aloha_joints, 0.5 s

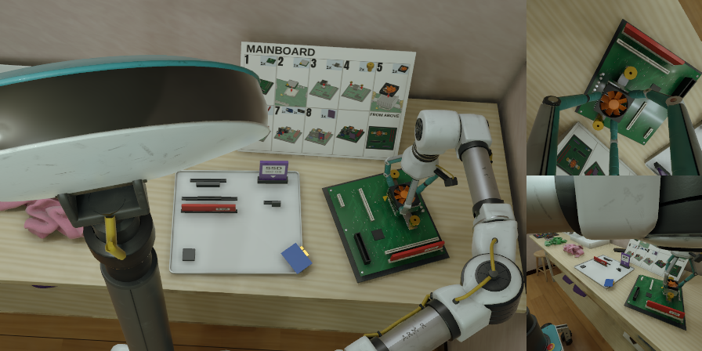R joints 110 55 -114 68 -78 82 74, 631 -409 79, 0 0 -100, -44 90 0, 60, tips 0 -34 198, 33 19 198, -32 18 198. Torso joints 278. Base. Camera -144 -151 1472, 48 6 -88, 17 -99 3
[1.920, 0.965, -1.986, 1.183, -1.359, 1.436, 1.294, 0.34, 0.000, -0.034, 0.198, 0.033, 0.019, 0.198, -0.032, 0.018, 0.198, 0.278, 0.000, 0.000, 0.000]

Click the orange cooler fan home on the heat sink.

[1.920, 0.970, -1.984, 1.192, -1.364, 1.432, 1.295, 0.28, 0.000, -0.033, 0.198, 0.031, 0.018, 0.198, -0.030, 0.017, 0.198, 0.277, 0.000, 0.000, 0.000]
